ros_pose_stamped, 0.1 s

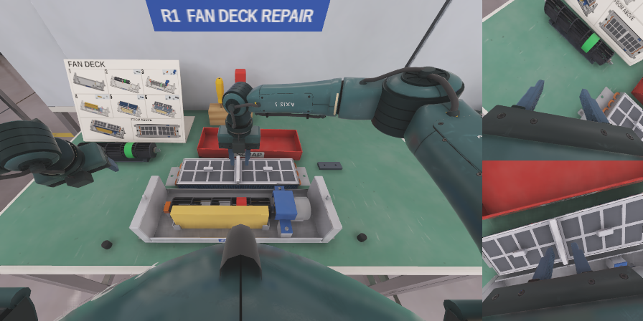R 492 4 80, 1 0 -100, -3 -100 0, 34. L 401 370 130, 44 24 -86, 52 -86 2, 70. Base. Head 0 47. Camera 109 0 493, 68 0 -73, 0 -100 0
right_pose: {position: {x: 0.4922, y: 0.0041, z: 0.0796}, orientation: {x: 1.000, y: -0.016, z: 0.005, w: 0.002}}
right_gripper: {position: 0.0337}
left_pose: {position: {x: 0.4013, y: 0.3704, z: 0.1300}, orientation: {x: -0.929, y: -0.261, z: -0.255, w: 0.059}}
left_gripper: {position: 0.0700}
base: {forward: 0.0000, left: 0.0000, turn_left: 0.000}
head: {pan: -0.002, tilt: 0.821}

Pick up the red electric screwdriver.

right_pose: {position: {x: 0.4782, y: -0.0248, z: 0.1016}, orientation: {x: 0.996, y: -0.086, z: 0.005, w: 0.002}}
left_pose: {position: {x: 0.4010, y: 0.3702, z: 0.1302}, orientation: {x: -0.929, y: -0.261, z: -0.255, w: 0.059}}
head: {pan: 0.001, tilt: 0.820}
